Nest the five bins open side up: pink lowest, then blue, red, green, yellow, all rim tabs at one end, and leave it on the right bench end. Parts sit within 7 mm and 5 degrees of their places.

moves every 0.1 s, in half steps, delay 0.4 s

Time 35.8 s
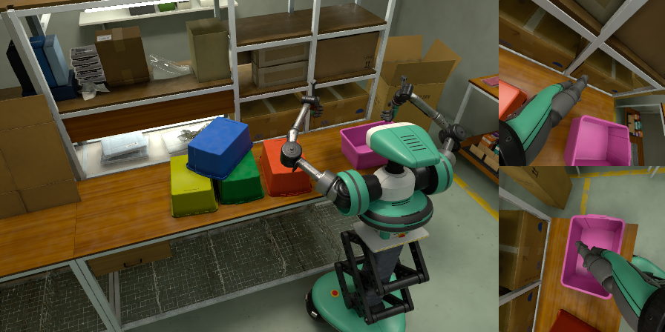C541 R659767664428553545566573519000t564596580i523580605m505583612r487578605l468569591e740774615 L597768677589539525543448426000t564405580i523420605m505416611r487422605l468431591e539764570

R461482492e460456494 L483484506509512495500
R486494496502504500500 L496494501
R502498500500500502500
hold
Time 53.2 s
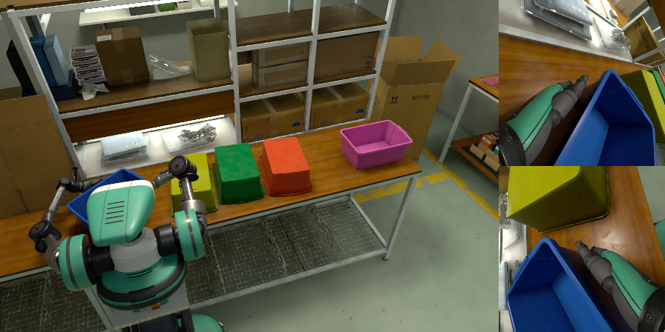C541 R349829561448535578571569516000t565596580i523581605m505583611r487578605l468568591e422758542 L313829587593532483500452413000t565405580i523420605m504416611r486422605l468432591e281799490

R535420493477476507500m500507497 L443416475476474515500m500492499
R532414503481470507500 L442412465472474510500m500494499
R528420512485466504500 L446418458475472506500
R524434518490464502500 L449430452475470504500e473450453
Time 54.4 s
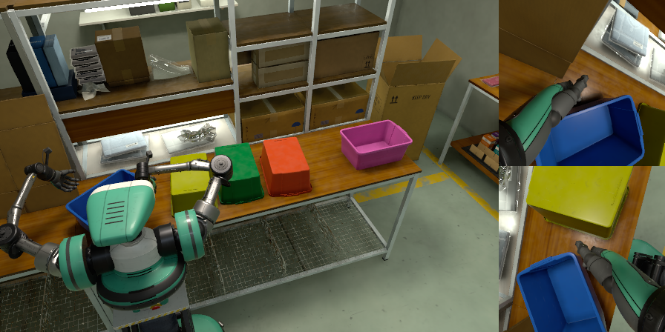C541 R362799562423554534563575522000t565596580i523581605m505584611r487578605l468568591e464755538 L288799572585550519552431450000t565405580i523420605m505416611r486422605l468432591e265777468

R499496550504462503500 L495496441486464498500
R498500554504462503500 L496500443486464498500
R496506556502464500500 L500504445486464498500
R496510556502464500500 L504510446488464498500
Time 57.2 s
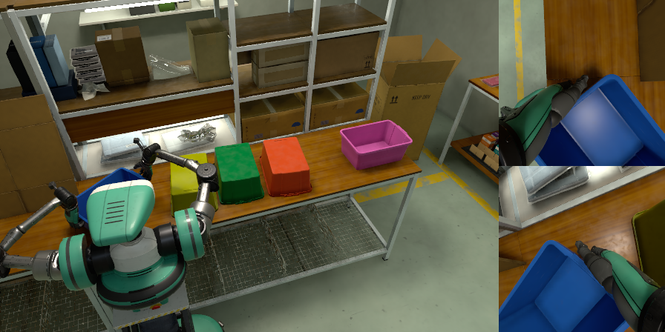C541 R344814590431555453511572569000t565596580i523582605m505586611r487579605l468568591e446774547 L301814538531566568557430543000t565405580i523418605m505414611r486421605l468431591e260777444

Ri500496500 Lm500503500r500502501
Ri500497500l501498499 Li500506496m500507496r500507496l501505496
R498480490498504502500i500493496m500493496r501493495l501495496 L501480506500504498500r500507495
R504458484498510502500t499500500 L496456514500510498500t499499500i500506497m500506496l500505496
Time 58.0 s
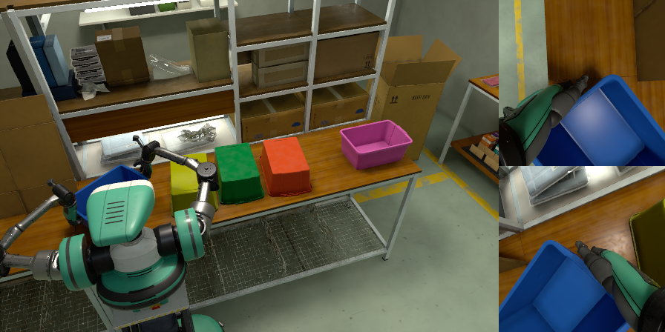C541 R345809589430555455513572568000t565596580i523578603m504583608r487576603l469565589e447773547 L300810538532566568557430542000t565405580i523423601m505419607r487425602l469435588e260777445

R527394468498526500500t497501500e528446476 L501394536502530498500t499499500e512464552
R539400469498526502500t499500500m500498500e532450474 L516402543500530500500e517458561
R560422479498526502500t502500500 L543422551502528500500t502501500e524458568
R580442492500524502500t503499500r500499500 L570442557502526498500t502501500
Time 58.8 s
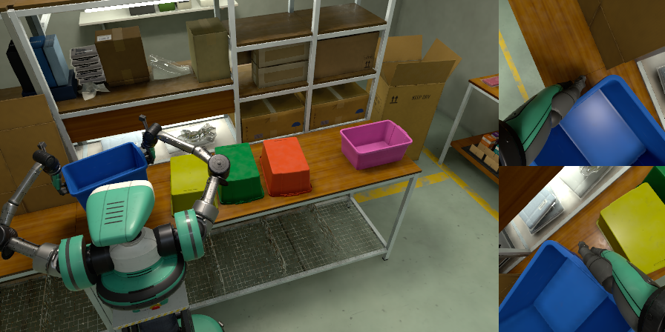C541 R360773582419555483536571560000t560598579i523573598m505578603r487571598l469561586e461755539 L301774550554566552568430519000t560402579i523425598m505422604r487427599l469439586e264766460

R600498511500512500500t501500500e560516462 L607500554502516498500
R599496513500512502500m500498500e556518462 L607500552502516498500
R588498509500512502500e545516466 L598498547502514498500t501500501
R570500506498510500500r500499500 L583498539502512498500
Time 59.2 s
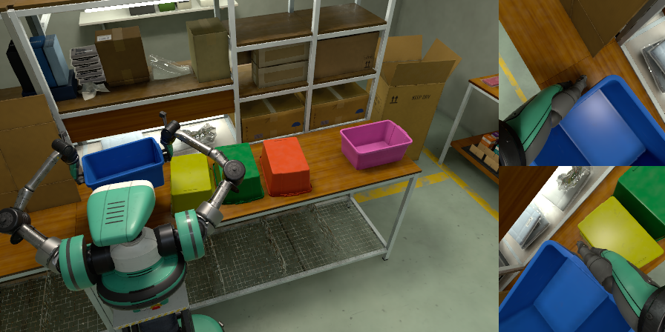C541 R380771585417555492542572556000t562597580i523573598m505578603r487571598l469561586e476758533 L317771559559567546570430512000t562403579i523425598m505422604r487427599l469439586e271761475

R540500504i500499500 L555500524
R510498499t500499500 L529500510
Rm500498500 Lt500501500
hold
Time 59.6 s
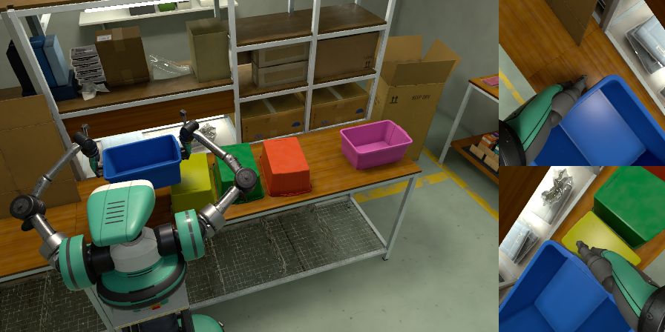C541 R403771589416555501547572551000t563597580i523573597m505578603r487571598l469561586e488762525 L338771570564566539571430504000t564404580i523425598m505422604r487427599l469439586e281757488

Ri500499500
B500499500
Rm500498500 B500497500
Rr500499500 Lt500499500 B500494500
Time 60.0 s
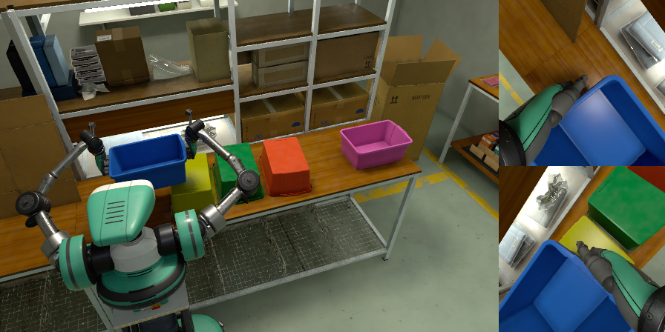C541 R407771590417555501549572550000t563596580i523573597m505578602r487571597l469561586e491763523 L342771572564566538571430502000t563404580i523425598m505422604r487427599l469439586e285757491

B500490500
Ri500499500 B500487500
Rm500498500 B500484500
B500481500
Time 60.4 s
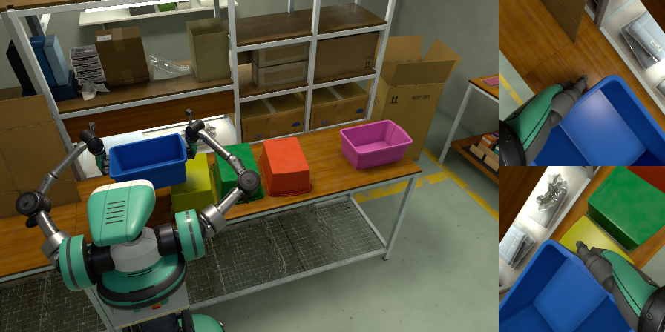C541 R408771590417555501549572550000t563596580i523573597m505578602r487571597l469561586e491763523 L343771573565566538571429502000t564405580i523425598m505422604r487427599l469439586e286757491

Rr500499500 Lt500501500 B500477500
B500474500
Ri500499500m500498500 B500472500
B500469500
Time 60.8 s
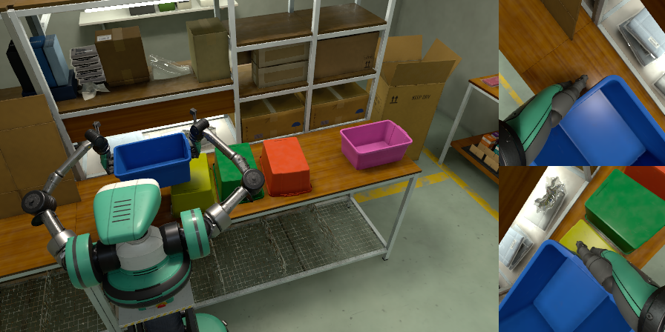C541 R413771592417555501549572550000t563596580i523573596m505577601r487571597l469561586e496763525 L348771574565566538571429502000t564404580i523425598m505422604r487427599l469439586e290757493

B500466500
Rm500498500r500499500 Lt500499500 B500463501
B500460500
Ri500499500 B500457500
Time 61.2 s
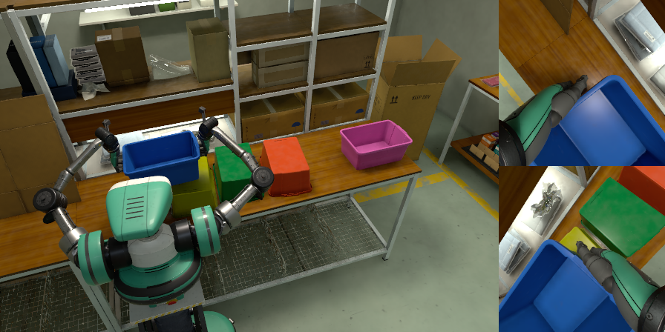C541 R422771594417555501549572550000t563596580i523572596m505577601r487570596l469561586e506763528 L357771577565566538571429502000t564404580i523425598m505422604r487427599l469439586e300757496

B500455500
Rm500498500r500499500 B500453501
Lt500501500 B500450500
B500448500
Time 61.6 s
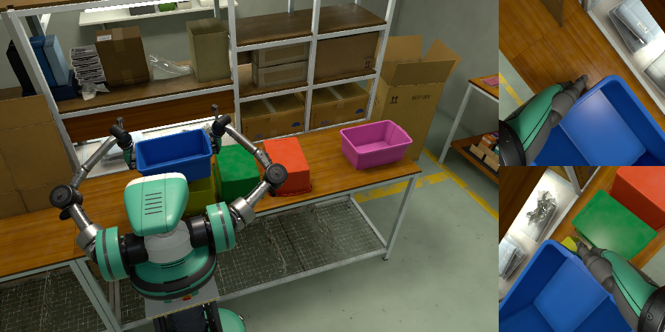C541 R436771599417555501549572550000t563596580i523572595m505577601r487570596l469561586e520763532 L371771581565566538571429502000t564404580i523426598m505422604r487427599l469439586e314757500

Ri500499500m500498500r500499500 B500446500
B500444500
B500441500
Rm500498500r500499500 B500440500
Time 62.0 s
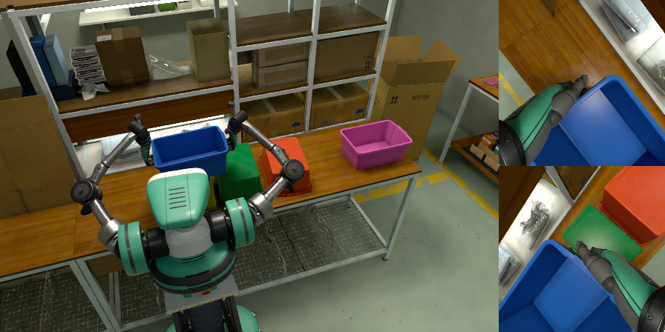C541 R457771605417555501549572550000t563596580i523572595m505577600r487570595l469561586e538763538 L392771588565566538571429502000t564404580i523426598m505422604r487427599l469439586e333757506

Ri500499500 Lt500499500 B500438501
B500437501
Rm500498500r500499500 B500435500
B500435500
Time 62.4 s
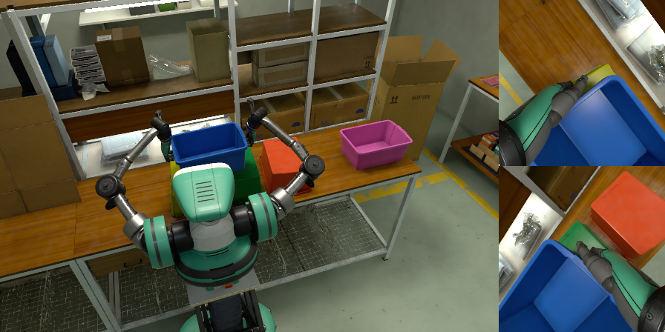C541 R479771612417555501549572550000t563596580i523572594m505577600r487570595l469561586e560763545 L414771595565566538571429502000t564405580i523426598m505422604r487427599l469439586e354757513

Ri500499500 B500433500
Rm500498500r500499500 Lt500501500 B500432500
B500431500
B501431501
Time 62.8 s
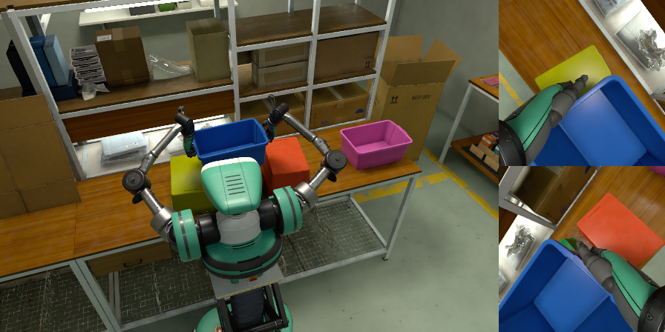C541 R504771620417555501548572550000t563596580i523571594m505576599r487569594l469561586e584763552 L439771602565566539571429502000t564404580i523426598m505422604r487427599l469439586e379757520

Ri500499500m500498500r500499500 B501430501
B500430500
Lt500499500 B499430500
Rm500498500r500499500 B500429500
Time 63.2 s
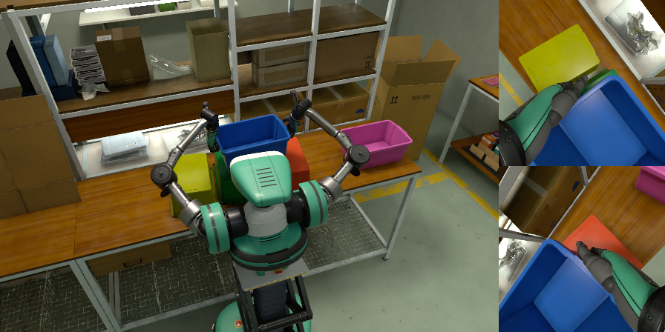C541 R530771628417555501548572550000t563596580i523571593m505576598r487569594l469561586e610763561 L465771610564566539571429502000t564404580i523426598m505422604r487427599l469439586e405757528

B500429500
B500430500
B500431501
Lt500501500 B501430501
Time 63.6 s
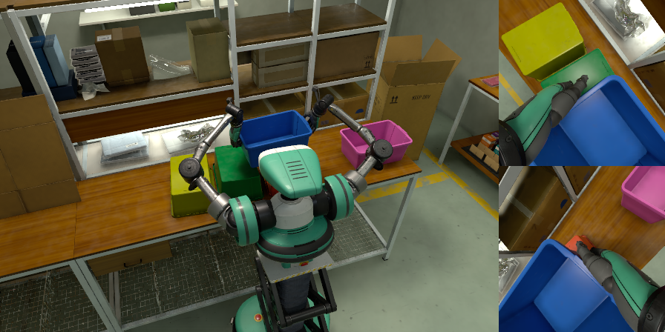C541 R554771636417555501548572550000t563596580i523571593m505576598r487569593l469561586e638763569 L489771618564566539571429502000t564405580i523426598m505422604r487427599l469439586e432757537

B500431500
B500432500
B500433500
B500434500
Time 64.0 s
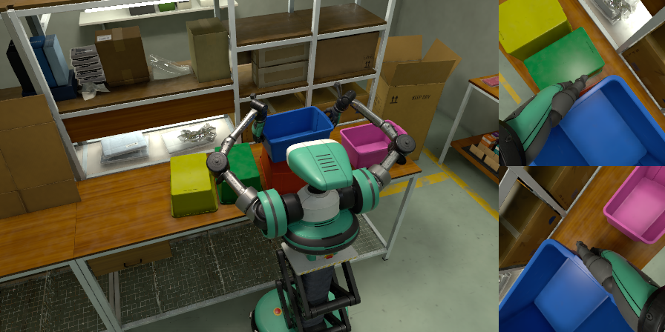C541 R584771645417555501548572550000t563596580i523570593m505575598r487568593l469561586e665763578 L520771628564566539571429503000t564404580i523426598m505422604r487427599l469439586e460757545

Lt500499500 B500436500
B500437501
B500438501
B500440500
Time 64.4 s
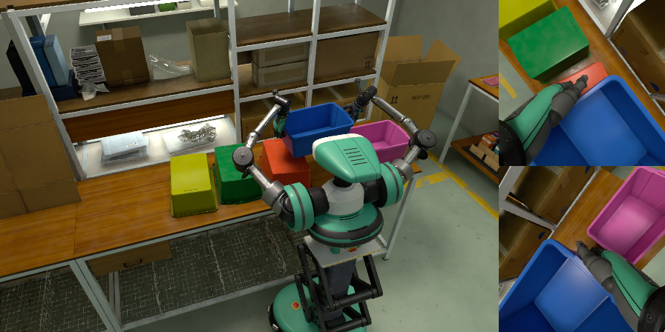C541 R611771654417555501548572550000t563596580i523570593m505575598r487568593l469561586e692763587 L546771636564566539571429502000t564405580i523426598m505422604r487427599l469439586e486757554

B500442500
Lt500501500 B500443500
B500445500
B500448500
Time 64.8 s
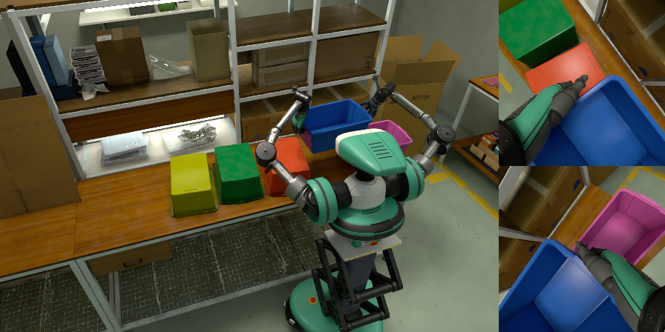C541 R635771661417555501548572550000t563596580i523570593m505575598r487568593l469561586e716763594 L571771644564566539571429503000t564404580i523426598m505422604r487427599l469439586e511757561

B500450500
B500452500
Lt500499500 B500455500
B500458500
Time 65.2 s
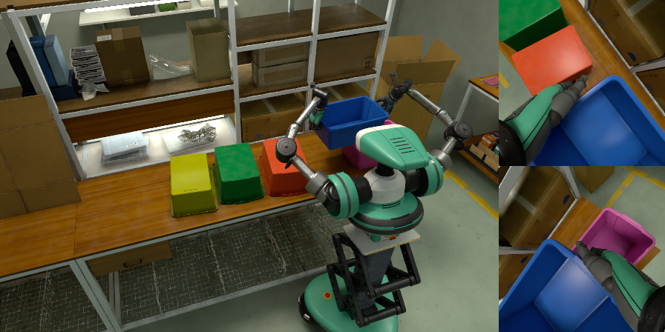C541 R657771668417555501548572550000t563596580i523570593m505575598r487568593l469561586e739763602 L593771651564566539571429503000t564404580i523426598m505422604r487427599l469439586e533757568

B500460500
B500462501
B500465501
Lt500501500 B500469500
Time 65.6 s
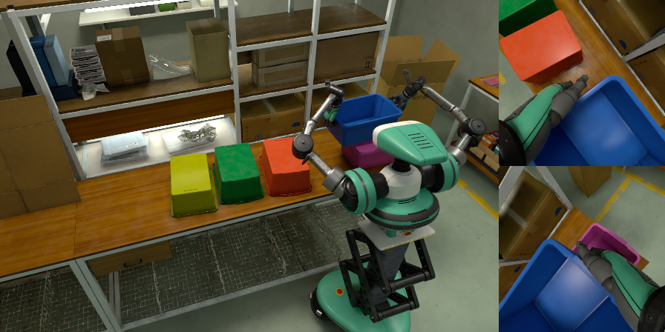C541 R673771673417555501548572550000t563596580i523570593m505575598r487568593l469561586e757763607 L609771656564566539571429503000t564404580i523426598m505422604r487427599l469439586e552757574

B500472500
B500474500
B500477500
B500481500
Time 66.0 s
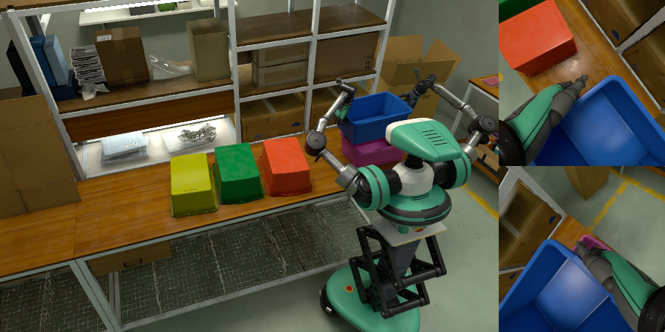C541 R690771679417555500548572550000t563596580i523570593m505575598r487568593l469561586e772763612 L625771661564566539571430503000t564404580i523426598m505422604r487427599l469439586e567757579

B500484500
Lt500499500 B500486500
B500490500
B500493500
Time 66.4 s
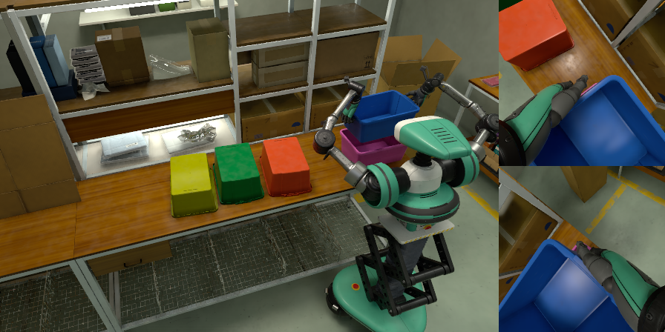C541 R699771682417555501548572550000t563596580i523570593m505575598r487568593l469561586e782763615 L635771664564566539571430503000t564405580i523426598m505422604r487427599l469439586e577757582

hold
hold
Lt500501500
hold
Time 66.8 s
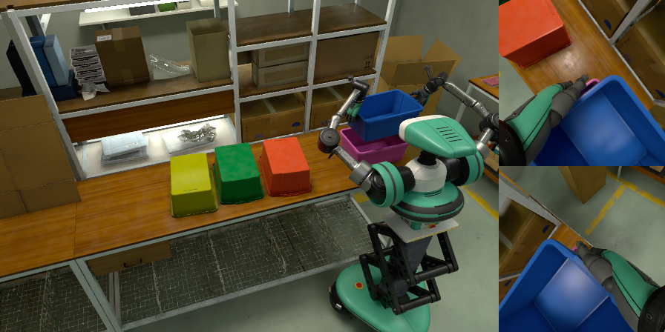C541 R704771683416555500548572550000t563596580i523570593m505575598r487568593l469561586e788763617 L640771665564566539571430503000t564404580i523426598m505422604r487427599l469439586e583757584

hold
hold
R488520496 L502520500500502500500
R483542493t501500500i500502504m500501504r500502504l500502501 L496542499i500500502m500500502r500500502l500498502
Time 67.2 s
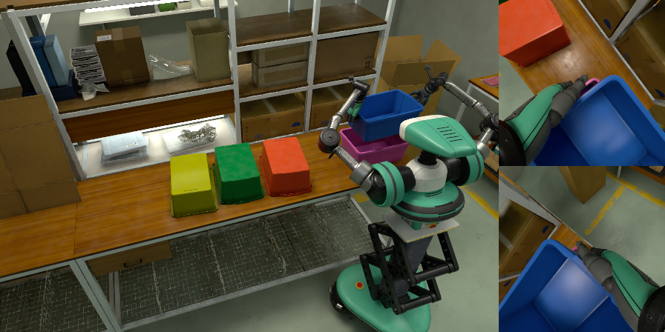C541 R704771683417555501548572550000t563596580i523570593m505575598r487568593l469561586e789763617 L640771665564566539571429503000t564404580i523426598m505422604r487427599l469439586e584757584

R481562493500502500500i500506508m500504509r500506508l500505504 L494562497i500497504m500497505r500498502l499495504
R485568494i500508510m500506510r500508510l499507505 L500566498i500494506m500497504r500496505l499493505
R491572495500500502500i500506507m500505508 L509570497m500497503r500496504
R495572493i500504504m501502505r500504505 L512570498i500498503m500498503r500497504
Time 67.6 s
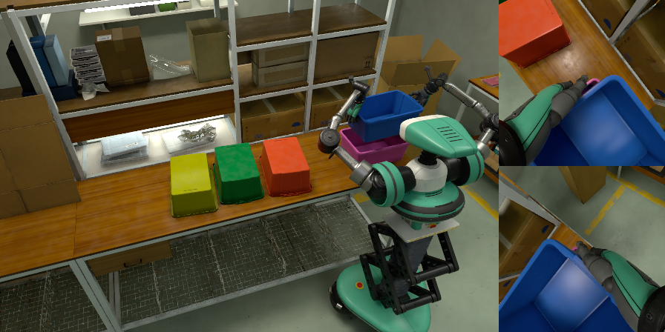C541 R704773683417555501548572550000t563596580i523570593m505575598r487568593l469561586e789763617 L639774665564566538571430502000t564405580i523426598m505422604r487427599l469439586e583757584

R495572493i500503504m501501505r500502504 L514572498i500500502m500500503r500499503
R495572493i500503504m501500505r500502505 L512572498r500501503
R495566495 L512568498i500503501m500502502
R493558495i500499501 L512558498m500503501r500503501
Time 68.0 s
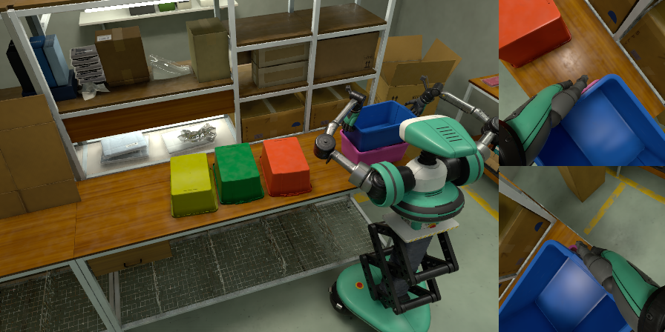C541 R703787683417555501548572550000t564596580i523580603m504584608r487578603l468568591e791768616 L638787665564566538571430503000t564405580i523418604m505415610r487421604l468432591e579763582

R493536495m500495501 L512536498i500504500m500504501r500504500
Ri500497500m500494501r499497501 Li500505500m500505500
Ri500496499m500493500r499496500 Lr500505499l500502499
Rm500492500 Li499505499m500505500
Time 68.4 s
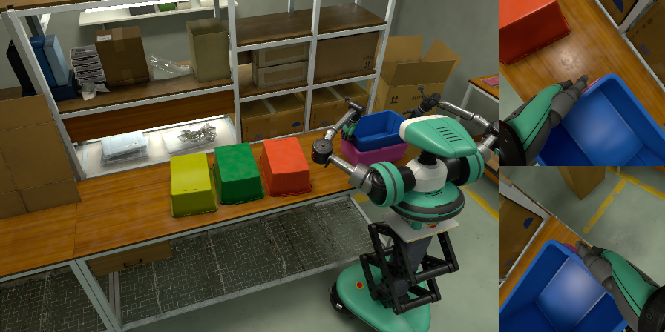C541 R704799682417555501549572550000t564596580i523584607m505589613r487582607l468568591e794773614 L639800665564567538571430503000t564405580i523417606m505413612r487418607l468430591e576770581

R490500497i500496498m500492499r500496499 L510500499r500505498
R498500498i500496498m500492499r500496499 L503500496m500505500
R506500501i500496498r500496499 L495500495i500504500r500505498
R514498502m500493500 L487498492
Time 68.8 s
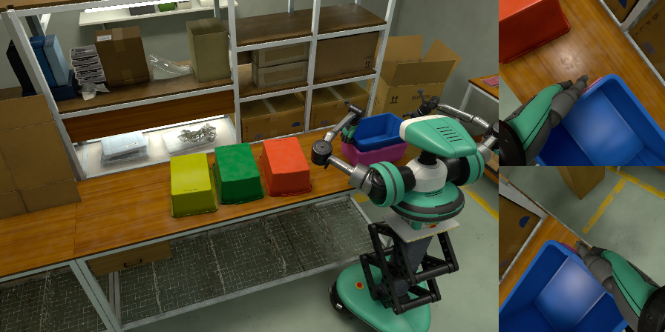C541 R704804682417556501549572550000t564596580i523583607m505588613r486581608l468568591e795774613 L639805665564567539572430503000t564405580i523418606m505414612r487420607l468431591e576771581

R521498505i500499499r501500499 L479498491m500502499r500501500
R529496508m500501500r501501499 L471498490i500499500m500499499r500497501
R533492509i500500499m500505500r500502500 L467492491m500497500l500499500
R533472509 L469472489i500498500m500497500
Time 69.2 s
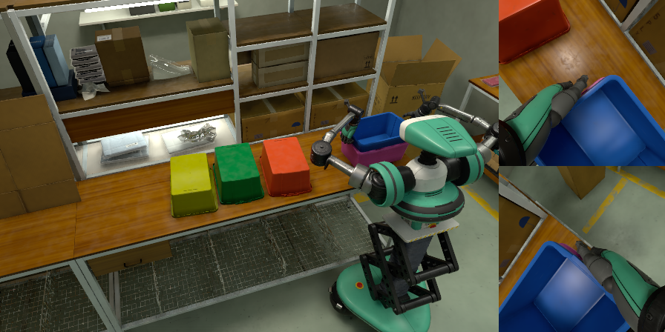C541 R705804682416555501548572550000t564596580i523579605m505581612r486577606l468568591e795774613 L638805664564566538571430502000t564405580i523422605m505418612r487425605l468432591e575772580

R525446506i500501500 L471446490
R504422499502500500500i500502501m500501499e493476505 L475422490500502500500e498470490
R476416486 L475414490502502498500i500499500e500462488
R442436469504502501500 L466436487505504497500e489480476
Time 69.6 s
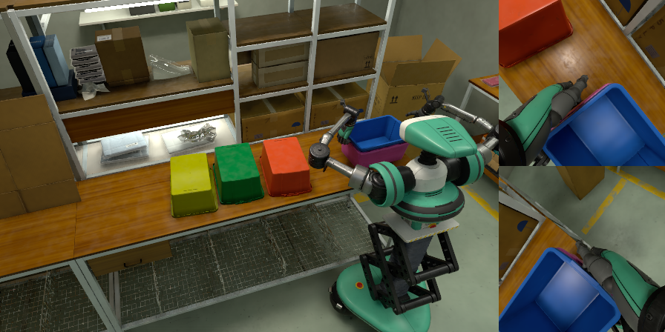C541 R711803684416555501548573550000t564596580i523579604m505582612r487578606l468568591e797775611 L632804662565566538571429502000t564405580i523421605m505417611r487422606l468432591e572772577

R416468455504504503500 L451468479507504497500
R400492449504504503500 L441492475505506497500
R396498448504504503500 L441496473507506497500
R398500449506502503500 L443498473507506497500
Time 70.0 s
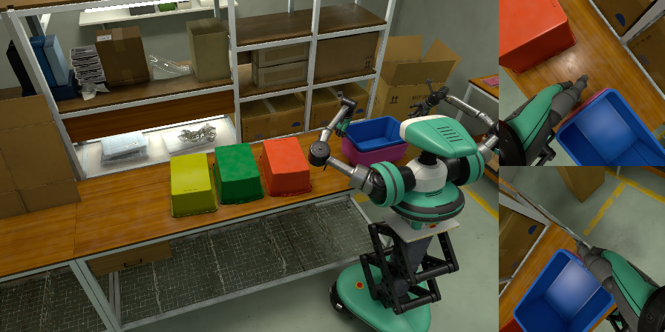C541 R710788683416554502548572550000t564596580i523580605m505584611r486578606l468568591e796771611 L627788660565565539570429501000t564405580i523420605m505416611r487422606l468431591e572767574

R400500449505502505500e457472534 L443500473507506497500
R400500449503502505500 L443500473507506497500
R398500449504504503500 L442500471507506497500
R396498450506504503500 L442498471505506497500
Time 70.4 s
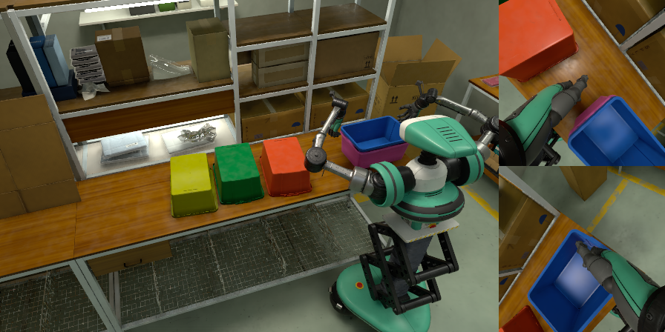C541 R690786673415553506548571551000t564596580i523581605m505584611r486578606l468568591e791767617 L616786655568562539569428495000t564405580i523420605m505416611r487422606l468431591e566769565

R398500450506504503500 L442498471505508497500
R400500451504504503500e414460532 L444498471507508497500
R400500451504502503500e407460527 L444500471507506495500
R398498450506502503500e404464522 L444500469507506497500
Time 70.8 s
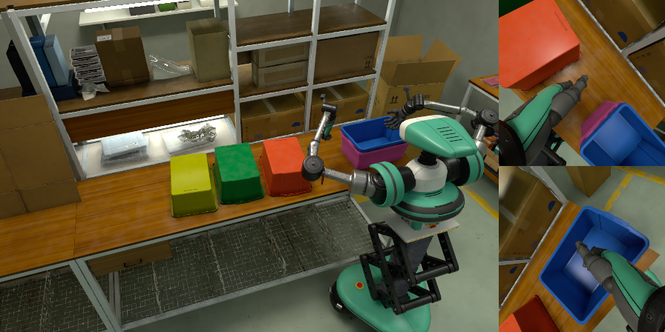C541 R669786663415551510548570553000t564596580i523581605m505584611r486578606l468568591e780761624 L604786650571559539567427489000t564405580i523420605m505416611r487422606l468431591e562772555

R398500452506504503500e398470517 L442498469507506497500
R400500453506504503500e398472509 L442498469507506497500
R402500453506504503500e397474501 L446498472505506495500
R413500459 L453500475505506497500
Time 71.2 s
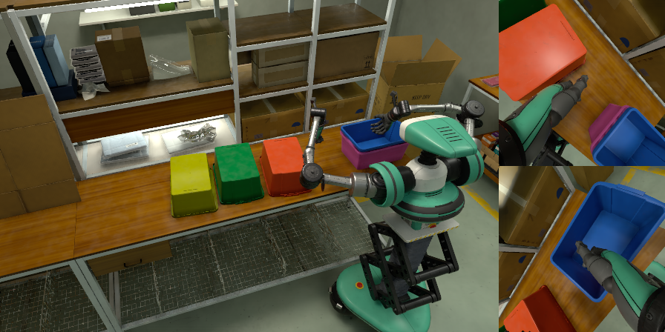C541 R651786654414549513548569553000t564596580i523581605m505584611r486578606l468568591e763754631 L594786645574556538565426483000t564405580i523420605m505416611r487422606l468431591e560775545

R428498467504502503500 L461498478504504499500
R460500482 L478500487502502498500
R487498494 L493498495
hold
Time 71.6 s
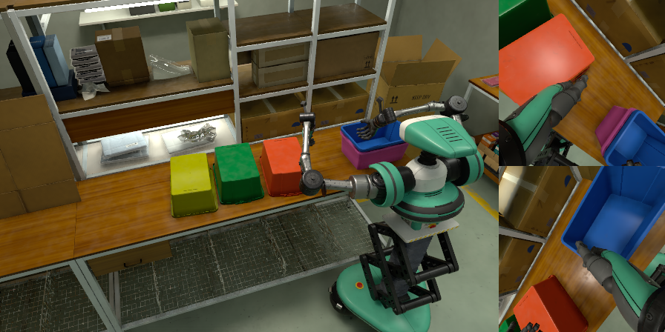C541 R628786644414547518549568555000t564596580i523581605m505584611r486578606l468568591e741748633 L581785638577552537561425476000t564405580i523420605m505416611r487422606l468431591e559776536

hold
hold
R500500498
L500500498
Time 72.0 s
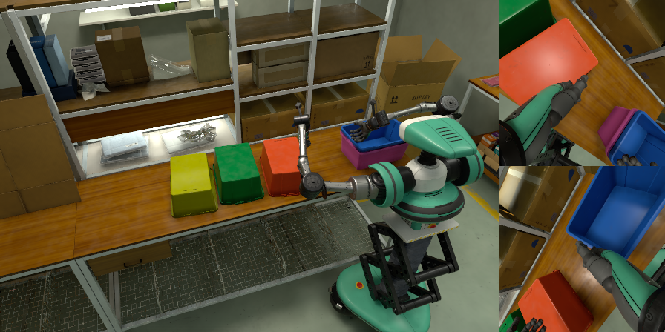C541 R620786640414546519549567556000t564596580i523581605m505584611r486578606l468568591e730746632 L576786635578550536560424474000t564405580i523420605m505416611r487422606l468431591e559777533

L500500498
hold
L500500500
hold
